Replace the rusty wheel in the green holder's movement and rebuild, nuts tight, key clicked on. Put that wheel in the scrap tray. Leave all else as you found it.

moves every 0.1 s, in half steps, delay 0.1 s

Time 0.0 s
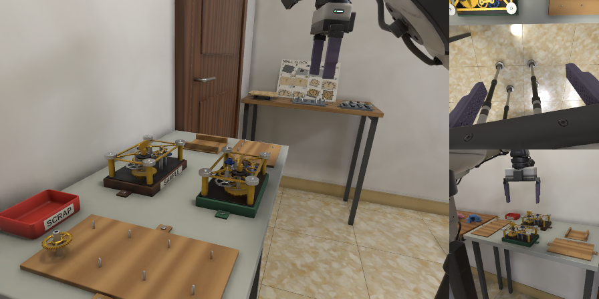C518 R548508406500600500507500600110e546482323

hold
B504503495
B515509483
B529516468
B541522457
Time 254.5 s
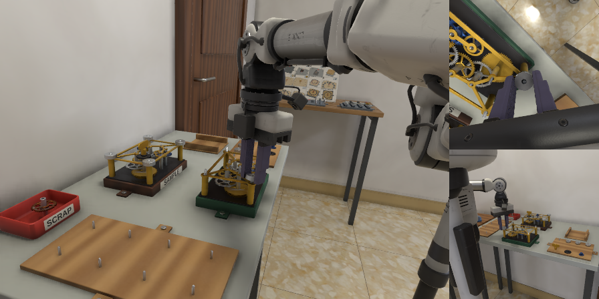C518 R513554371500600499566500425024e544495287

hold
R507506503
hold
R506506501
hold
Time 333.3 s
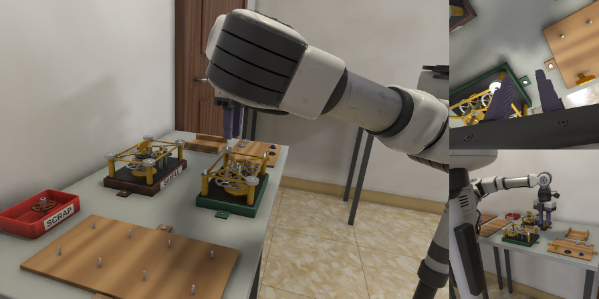C518 R505550427500600500543500590032e505500336

R515512558500396500500
R514512556502396499500
R512512553503396501500e498488550
R512512553503396501500e490514550
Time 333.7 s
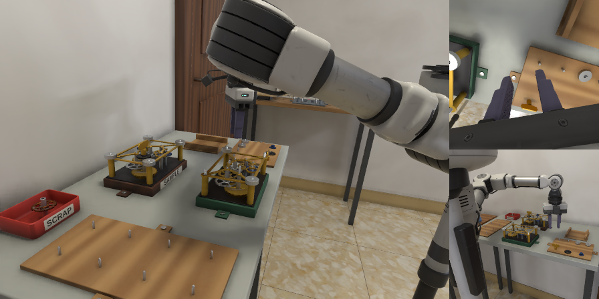C518 R508553439500600499468501595032e504495348

R513514554503396501500e490520553
R513516554500396500500
R514518556500396500500
R514520560503396501500e500506558
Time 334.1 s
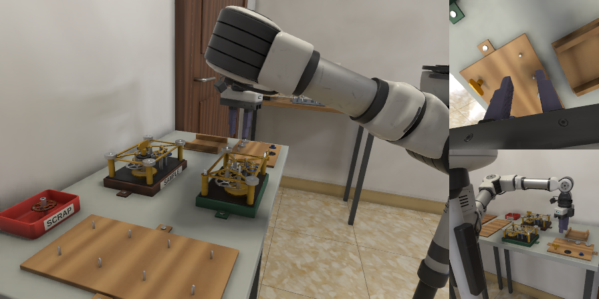C518 R510556451500600499411500545032e503496360

R516524566503400501500e498522564
R516530569502408499500e503518568
R513530554501438502500
R508526533501472502500
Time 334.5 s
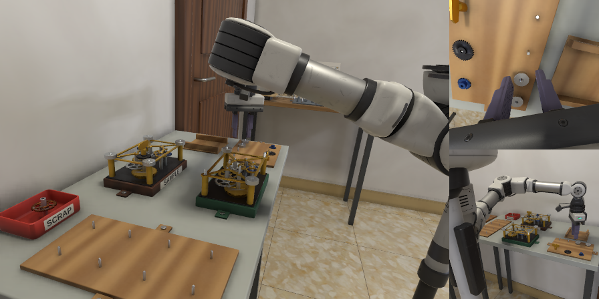C518 R514561465500600500403500477032e504498374

R504516517
hold
R500500500500500500500
hold
hold
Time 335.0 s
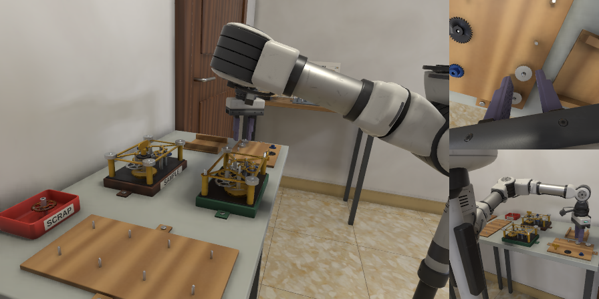C518 R515564468500600500404500471032e504500379

R500510500
R502522499
R502526499
R501522497
R502512499
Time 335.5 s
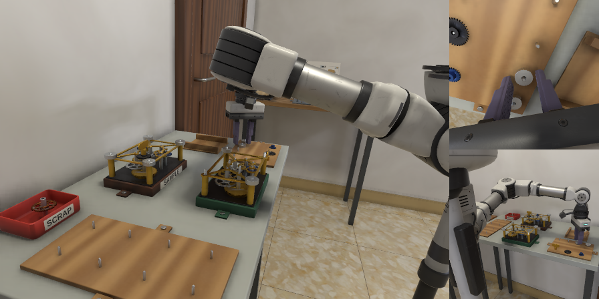C518 R515568468500600500404500471032e504501379

hold
hold
R500500500500500500487
hold
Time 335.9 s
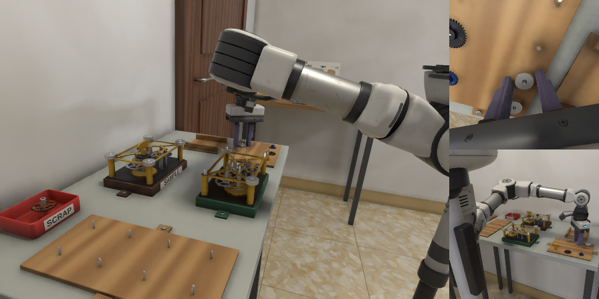C518 R515569468500600500404500471032e504502379

hold
hold
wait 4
R500494500
R500486500
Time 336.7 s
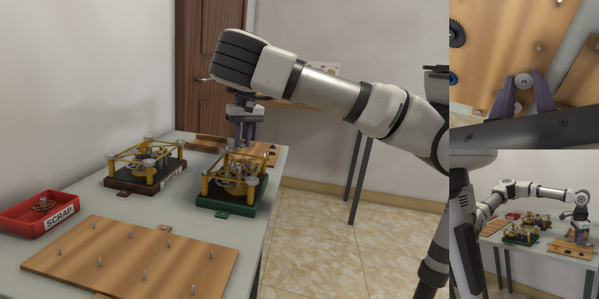C518 R515569468500600500404500471024e504502379

R500478500
R499472498500498500500
R495468482500490500500
R490464463500480500500
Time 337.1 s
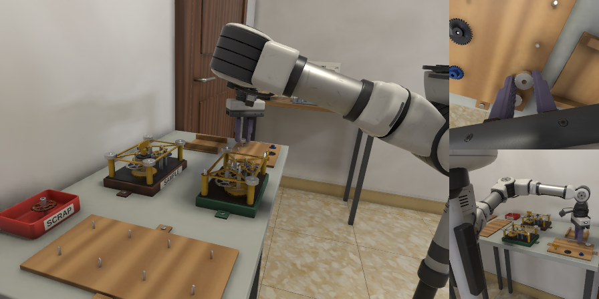C518 R515564467500600500405500470024e504500378

R485462438500466500500
R479464420500452500500e493494418
R476466408500440500500e495500407
R474468404499430498500e498504405
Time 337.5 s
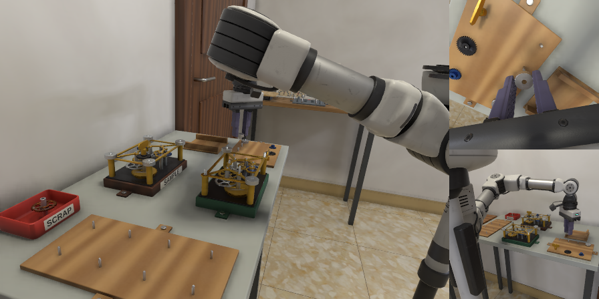C518 R511556453499600501417500443024e504496366

R474468404499424498500e505502405
R475472403499420498500e515490405
R475474403500418500500e523486405
R475472403500416500500e524500407
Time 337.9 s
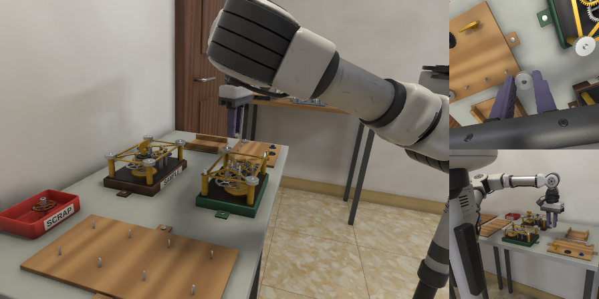C518 R505550432500600500462500408024e505495345

R474476401499416498500e530498409
R474478401499418498500e541484411
R474476401500420500500
R475478403500424500500e546496418
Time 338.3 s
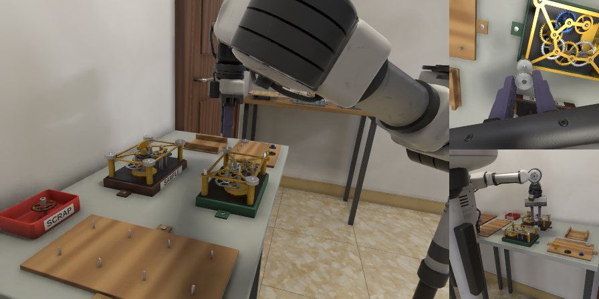C518 R500545411500600500522500403024e512493324

R474482401500432500500e542516423
R474486401499440498500e545512428
R475490406499452498500e551502436
R477494416498464501500e548500446
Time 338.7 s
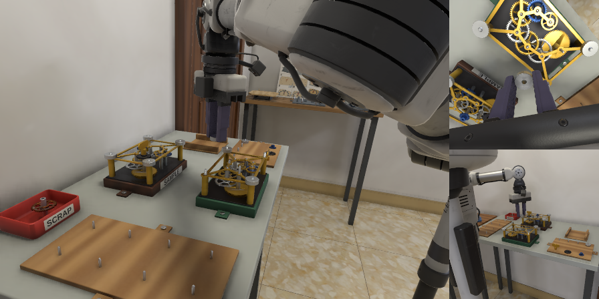C518 R494541390500600501566500425024e522494307

R485504438498480501500
R491510462
R494508485
R497502495
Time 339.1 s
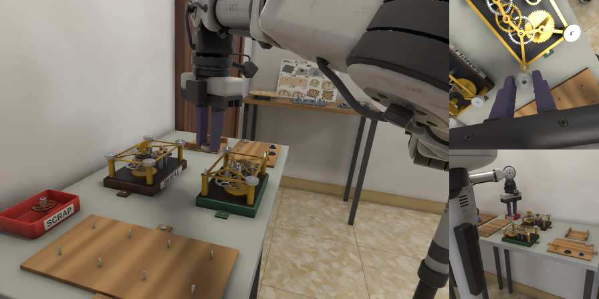C518 R492542378500600500575500434024e530495298

R500500500
hold
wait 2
R498512501
R498524501
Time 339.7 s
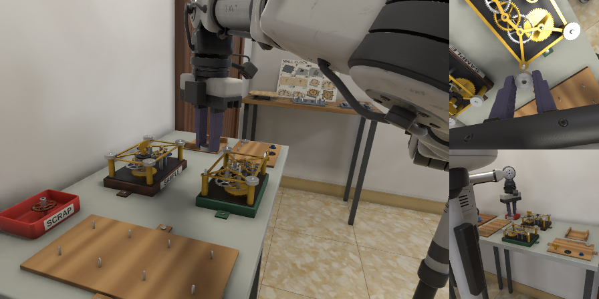C518 R491542378500600500575500433024e530495297

R499536503
R499540503
R500536500
R500526500
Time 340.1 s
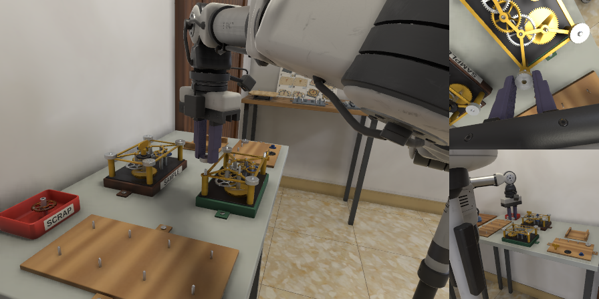C518 R491549378500600500575500433024e529498297

R500518500
R500516500
hold
hold
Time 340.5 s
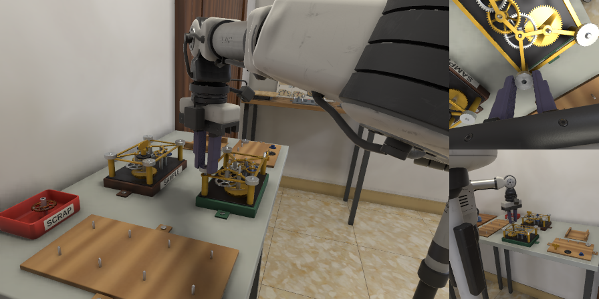C518 R491553378500600500575500433024e529500297

hold
R501500502500548500500
R501500502500596500500
R501500502500614500500e486544500
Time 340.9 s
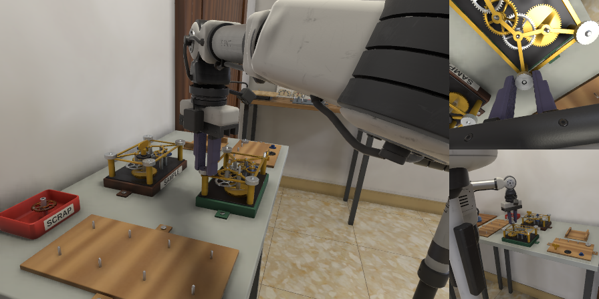C518 R491554378500600500565500424024e528501296

R499500503500616500500
R499500503500616500500
R499500503500616500500e497506502
R499500503500618500500e500500500
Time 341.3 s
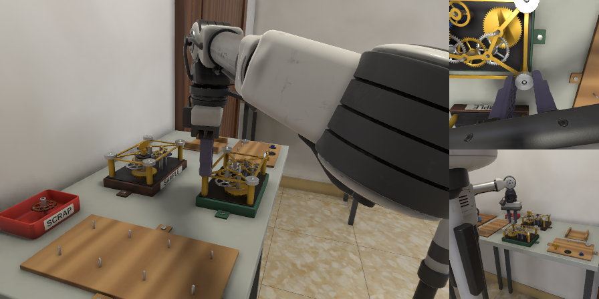C518 R491554378499600500487500401024e526510296

R501500504500618500500e497506502
R501500504499618498500e498494504
R501500504499618498500
R501500504502616499500e498504501
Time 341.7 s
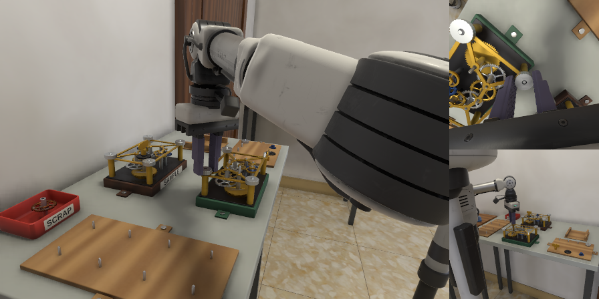C518 R491554378500600499416499446024e526509296

R501500504502616499500e502498499
R502500503500618500500
R502500503500618500500e500500500
R502500503502618499500e503492501
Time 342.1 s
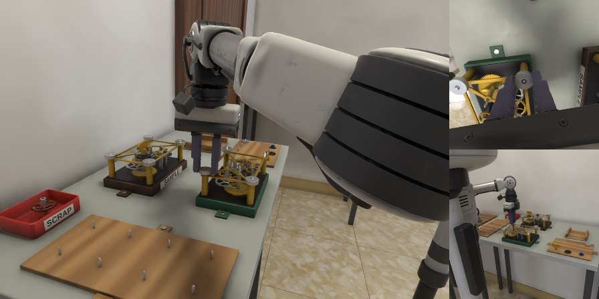C518 R491554378499600499404500528024e526510296

R502500503500616500500
R501500502499616498500e498500501
R502500503499618498500e500496500
R501500504500618500500e497506502
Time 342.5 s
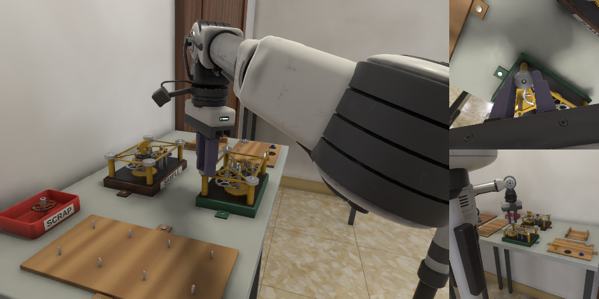C518 R491554378500600500458500591024e526510296

R501500504500616500500e501492502
R501500504500616500500
R501500504500610500510
R501500504499570498507
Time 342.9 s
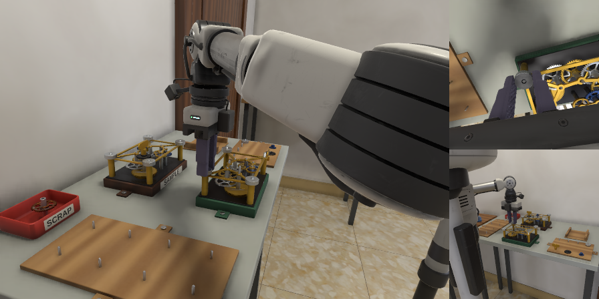C518 R491554378499600500542500591024e526509296

R501500504500526500500
hold
hold
hold
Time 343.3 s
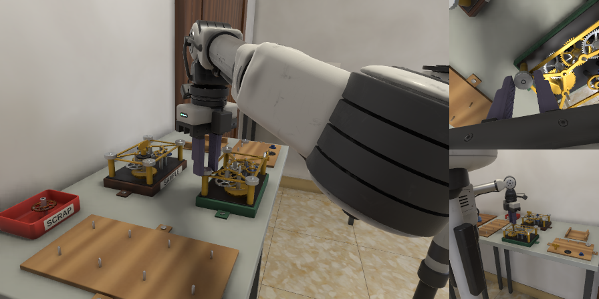C518 R491554378499600500568501574031e525512297

R500500500502492499500
R500500500502450499500
R499500498500406500500
R501500497500384500500e513458498
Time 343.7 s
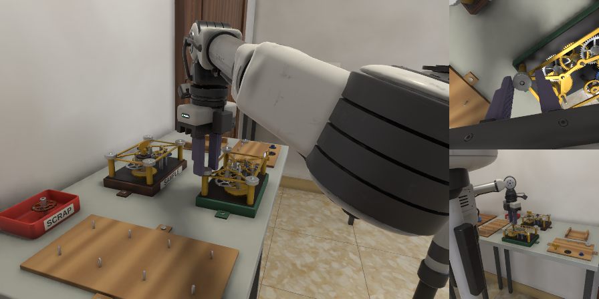C518 R491554379500600500556500583031e525511297

R502500499500380500500
R500500500500380500500
R498500501501380502500
R500498500503378501500
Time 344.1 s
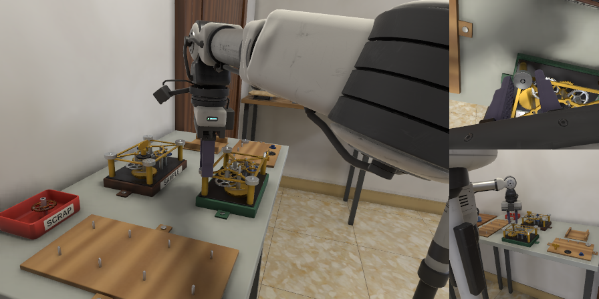C518 R491554378500600500472500596031e528502297

R502498499502378499500
R500500500502380499500e504488502
R498500501500380500500
R500500500500380500500e499506498
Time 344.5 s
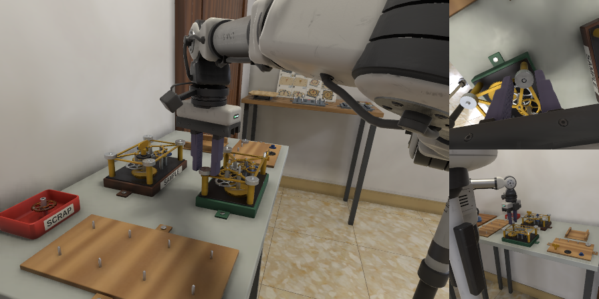C518 R491554378500600500407500538031e530496297

R502500499500380500500
R500500500501380502500e498512497
R500498500501378502500
R500500500502380499500e497508499
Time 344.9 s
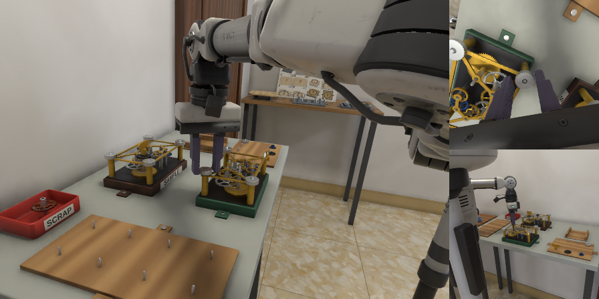C518 R491554378500600500412500452031e530496297

R500500500500380500500e500498500
R500502500500380500500e498502501
R500500500500378500500e501496502
R500500500500378500500e499504498
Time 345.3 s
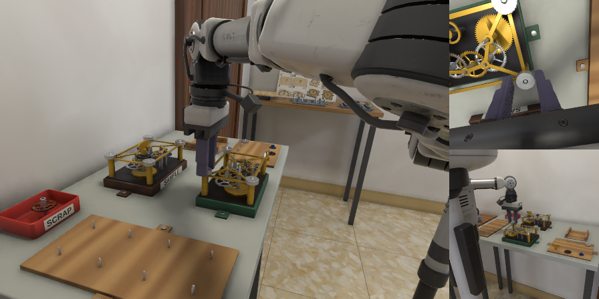C518 R491554378500600500483500401031e530496297

R500500500500380500500e500498500
R500500500501380502500e499506498
R500500500501380502500e502500499
R500500500502380499500
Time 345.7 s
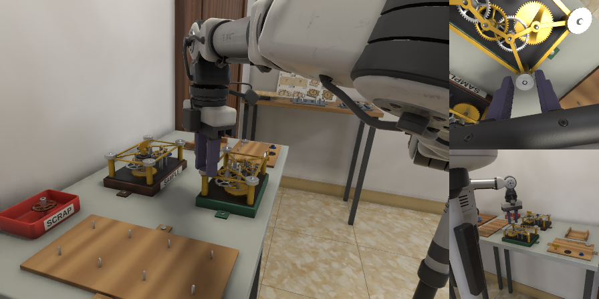C518 R491554378500600500566500425031e530496297

R500500500502388499489
R500500500500428500500
hold
R500500500500496500500
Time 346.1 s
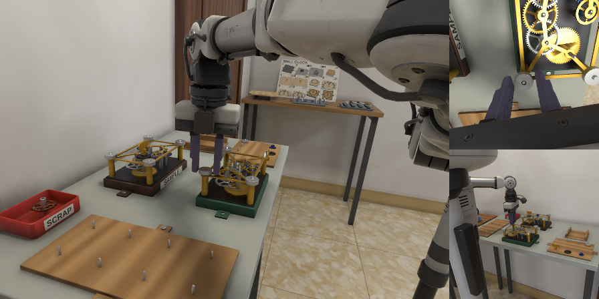C518 R491554378500600500600500490031e532491298

hold
hold
R502498499500508500500
R502498499500550500495
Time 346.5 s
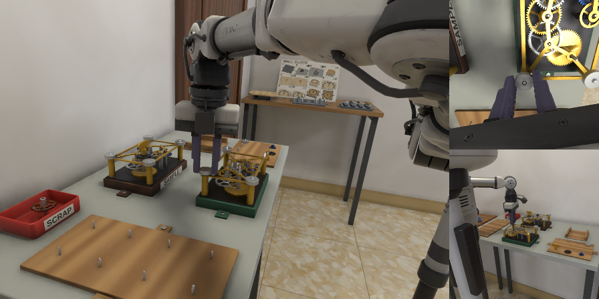C518 R491554378500600500600500492024e532490298

R500498500500596500500e484542491
R500498500499618498500
R500500500500620500500
R500500500500620500500
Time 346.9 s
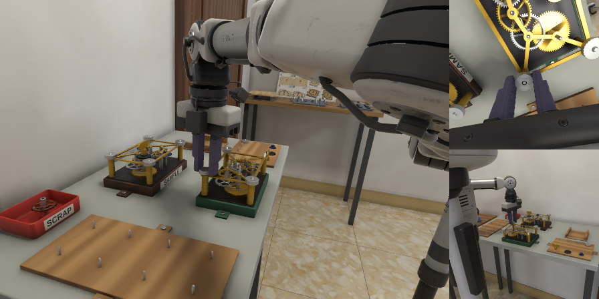C518 R491554378500600500579500439024e530497297

R499500503500620500500e486544497
R499500503500622500500
R499500503500622500500
R499500503501620502500
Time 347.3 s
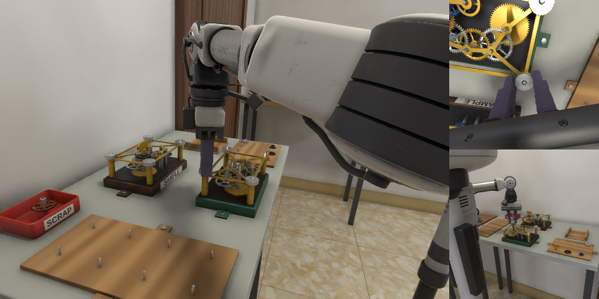C518 R491554378500600500502500400024e527506296

R499500503501620502500e497512499
R501500504500622500500e498502501
R501500504500622500500e497506502
R501500504501620497500e500496500
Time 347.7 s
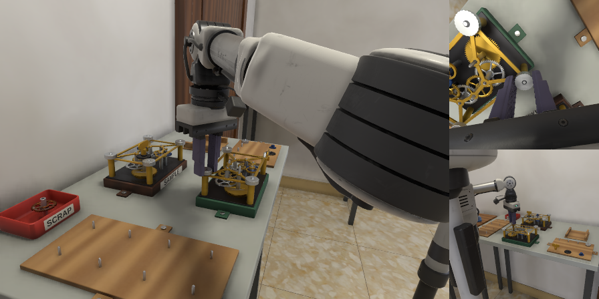C518 R491554378499600499423499436024e526509296

R501500504501620497500
R501500504500622500500e501492502
R501500504502622499500e502496499
R502500503502620499500
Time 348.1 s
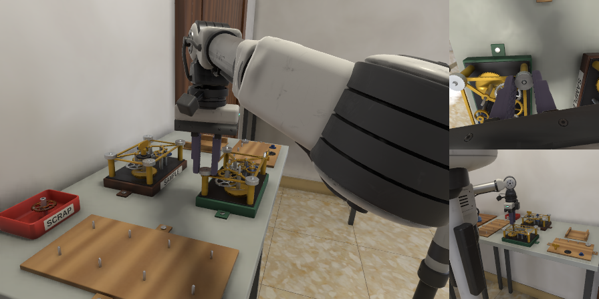C518 R491554378500600499402500520024e526509296

R502500503500620500500e500500500
R502500503500622500500e501494502
R502500503500622500500e500502500
R502500503499622498500e498496504
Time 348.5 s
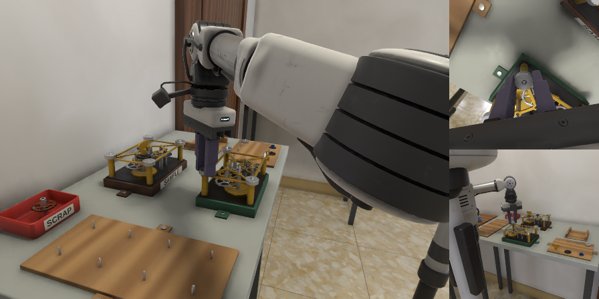C518 R491554378499600500454500589024e526510296

R502500503499622498500
R502500503499620498500
R502500503499612498510
R502500503500572500507
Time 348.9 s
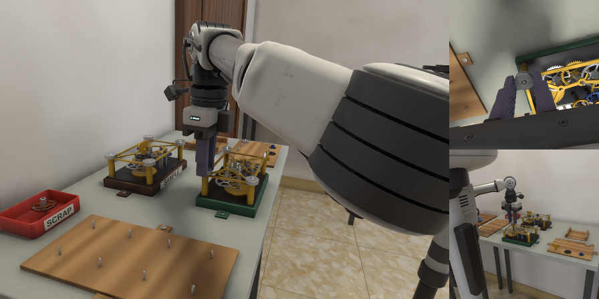C518 R491554378500600500541500591024e525512296

hold
hold
hold
hold
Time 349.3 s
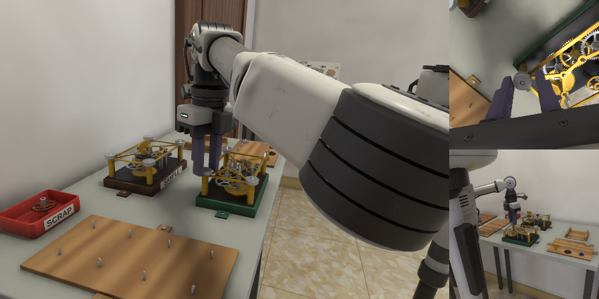C518 R491554378499600500568500574031e524515297

hold
hold
R500500500500452500500
R500500500502402499500e511464498
R500500500502380499500
